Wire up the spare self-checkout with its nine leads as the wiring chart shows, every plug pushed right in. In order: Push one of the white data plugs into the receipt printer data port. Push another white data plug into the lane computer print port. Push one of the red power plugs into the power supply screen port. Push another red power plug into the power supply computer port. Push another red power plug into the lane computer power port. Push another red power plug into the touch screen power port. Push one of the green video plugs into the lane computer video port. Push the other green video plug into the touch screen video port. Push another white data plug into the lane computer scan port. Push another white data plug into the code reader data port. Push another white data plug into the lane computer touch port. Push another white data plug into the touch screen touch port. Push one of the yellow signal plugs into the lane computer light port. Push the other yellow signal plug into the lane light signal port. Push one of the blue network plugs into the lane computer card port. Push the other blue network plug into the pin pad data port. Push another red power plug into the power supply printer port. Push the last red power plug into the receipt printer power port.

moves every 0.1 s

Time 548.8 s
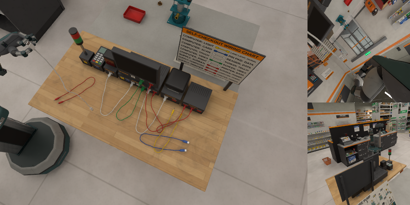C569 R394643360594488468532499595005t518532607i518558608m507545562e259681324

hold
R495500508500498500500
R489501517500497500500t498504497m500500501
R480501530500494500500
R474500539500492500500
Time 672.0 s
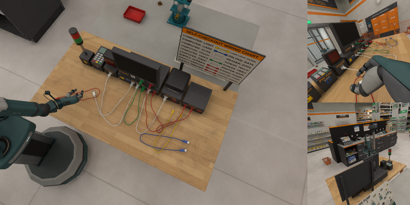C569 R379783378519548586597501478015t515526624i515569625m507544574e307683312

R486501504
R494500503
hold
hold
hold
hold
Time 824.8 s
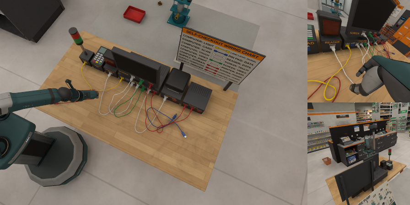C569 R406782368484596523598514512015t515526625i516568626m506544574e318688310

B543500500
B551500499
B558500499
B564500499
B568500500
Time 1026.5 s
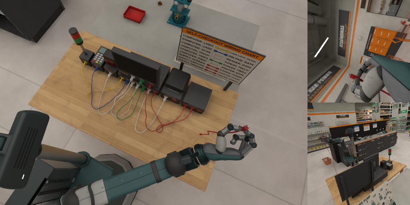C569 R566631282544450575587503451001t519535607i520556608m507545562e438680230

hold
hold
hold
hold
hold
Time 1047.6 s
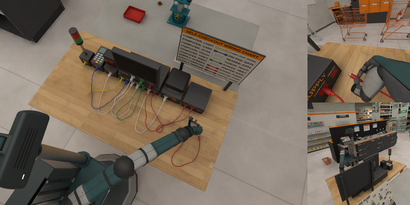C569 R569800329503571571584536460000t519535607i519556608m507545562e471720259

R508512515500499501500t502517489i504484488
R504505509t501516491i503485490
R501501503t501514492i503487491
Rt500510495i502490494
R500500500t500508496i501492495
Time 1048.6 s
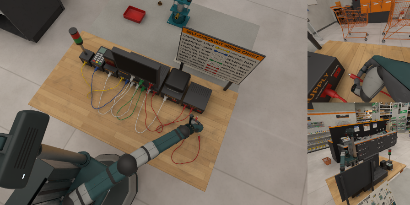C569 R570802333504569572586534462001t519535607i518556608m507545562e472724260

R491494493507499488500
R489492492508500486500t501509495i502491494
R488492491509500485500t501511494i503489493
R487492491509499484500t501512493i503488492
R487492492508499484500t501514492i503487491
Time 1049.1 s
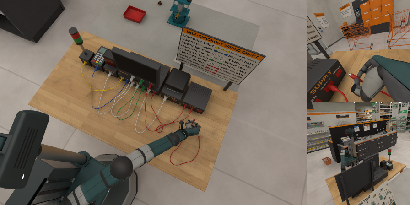C569 R565798329519556581593517466000t519535607i518556608m507545562e468714257

R488492493508499485500t501516491i503485490
R489494494508500487500t501517490i504484489
R492495495506500490500i504484488
R495496497504500493500
R497498499502500496500t501516491i503485490
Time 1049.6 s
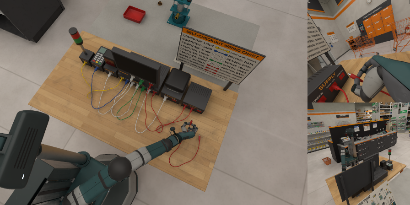C569 R561794326529542586595501468000t519535607i519556608m507545562e467711256

Rt501511494i503489493
Rt500508496i502492495
hold
hold
hold
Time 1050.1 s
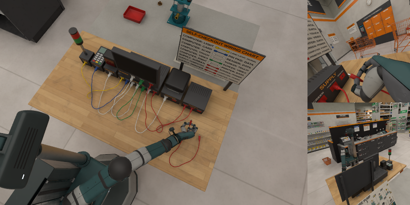C569 R561794326529541587595500468001t519535607i520556608m507545562e467712257

hold
R501500501
hold
R500500500
hold
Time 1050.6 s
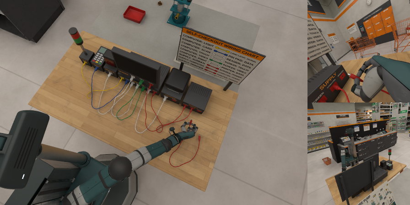C569 R561795326529541587595500468001t519535607i520556608m507545562e467712257

hold
B504500503
B516500509
B530500515
B536501518
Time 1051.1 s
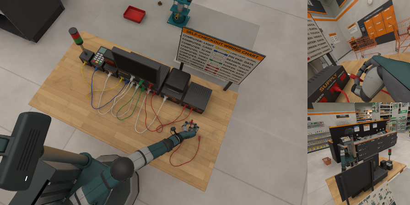C569 R564794327527541587595500470001t519535607i520556608m507545562e471712255

B529500516
B514500508
hold
hold
hold
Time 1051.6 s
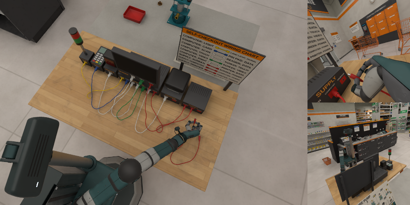C569 R568794329525541588596500473001t519535607i520556608m507545562e477712254

hold
hold
hold
R501501501499500502500
R502502503497500505500
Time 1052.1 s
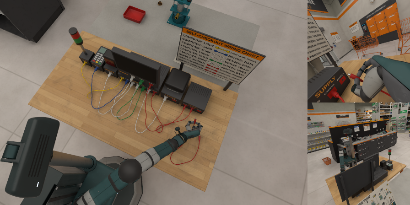C569 R568795328525541588596501473001t519535607i520556608m507545562e477712254

R503503506494500509500
R504504507492500513500
R505505508491500515500t501509495i501491494
R505506508491500515500t501511494i501489493
R505506508490500515500t501513493i501488492
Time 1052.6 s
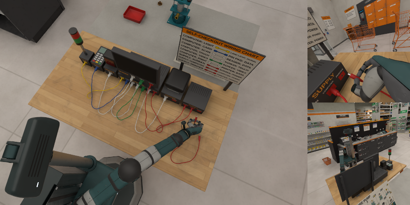C569 R570798332514556581594518472001t519535607i520556608m507545562e477712255

R506506508490500515500t501514492i502486491
R506506509490500516500t501516490i501485489
R506506509490500516500t502518489i502483488
R505506508490500514500i503484488
R504505507491500513500
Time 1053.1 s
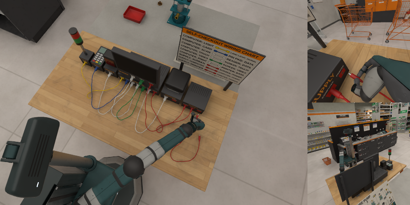C569 R572802336496571570586537466000t519535607i519556608m507545562e481722259

R503504505493500510500
R502503504495500507500
hold
Rt501514492i503487491
Rt501509495i502491494
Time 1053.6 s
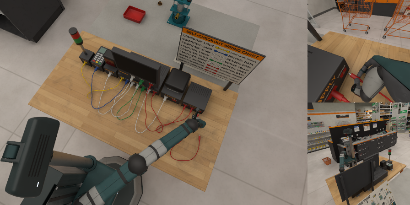C569 R572803338488576564582544463000t519535607i519556608m507545562e484731261

Rt501508496i502492495
hold
Rt500508496
hold
R500499500t500509495i501491494
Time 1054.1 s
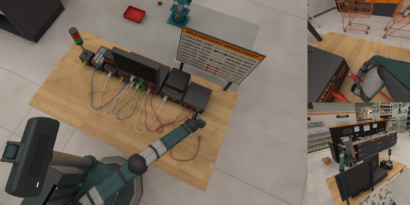C569 R572803338488576565582544463001t519535607i520556608m507545562e484731261

R500498502499498499500t500510495i501490494
R500496503499496499500
R501495504499496498500
R501496504499496498500
R501497504
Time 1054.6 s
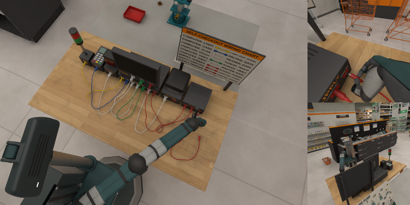C569 R573802339487577563585541467000t519535607i519556608m507545562e484732262

R501499503
R501501502
R500502501
R500502501
hold
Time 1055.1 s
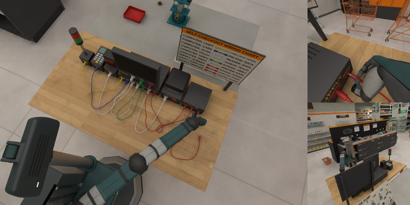C569 R573802341487577562585541468000t519535607i519556608m507545562e484734262

R501502500
R501502500
R501502500
hold
R500500501
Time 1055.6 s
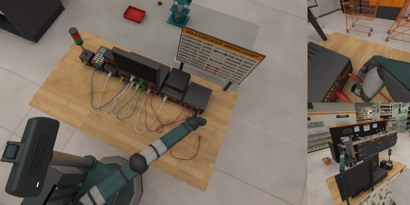C569 R573803341487577562585541468000t519535607i519556608m507545562e484735263

R501498501
R501497500
R501496500t502512493i503488492
R500497501t502514492i503486491
R499499501t502512493i503488492
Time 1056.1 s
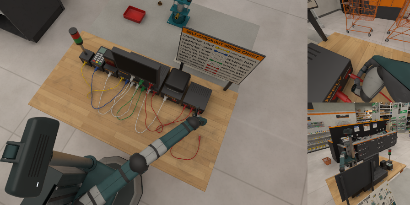C569 R574802341487577562585541468000t519535607i518556608m507545562e484735263

R498499502500499500500t502514492i503486491
R498499502t502516490i504485489
Rt502518489i504483488
R501499501t502520487i505481486
R502499502t502521486i505480485
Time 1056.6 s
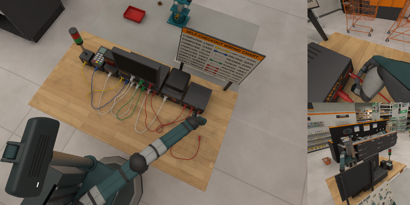C569 R573802341486577562586541468000t519535607i518556608m507545562e484735263

hold
hold
hold
hold
R500497502t503527481i506476479
R501496502t504528479i507474477
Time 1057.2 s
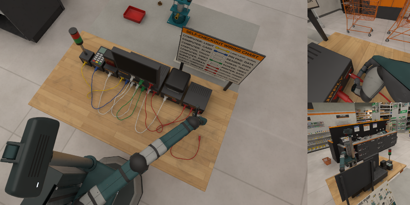C569 R574802341486577562586541468000t519535607i518556608m507545562e484736263

R501496503t504529478i507473476
R501497504
R501497505
R501497506
R501497507
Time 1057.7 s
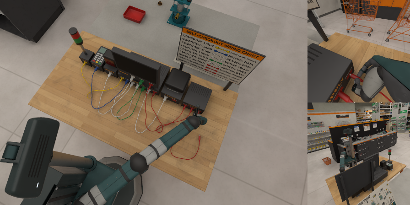C569 R574801342486577562585541468000t518536607i518556609m507545562e485738263

R501498508
R501498510500499499500
R501498511t504528477
R501499508
R501499508500499499500
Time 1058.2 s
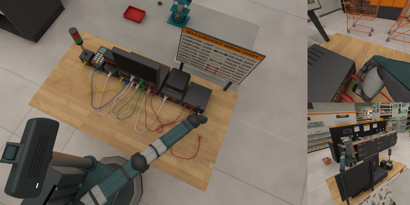C569 R575801344486577562585541468000t516537607i518557609m507545562e485743264

hold
hold
hold
R500500504t504516490i504483489
R500500502t501500500i500499500
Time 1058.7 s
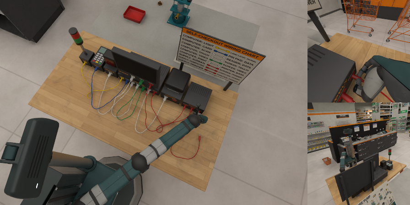C569 R575801344486577562586541469000t515537607i518557609m507545562e485743264

R500500501500500500500t500498500i500502500
Rt500496500i500505500
Rt500491501i499509499m500499503
R499500499t501492501i499508498m500499506
R500494496t502496500i499503499
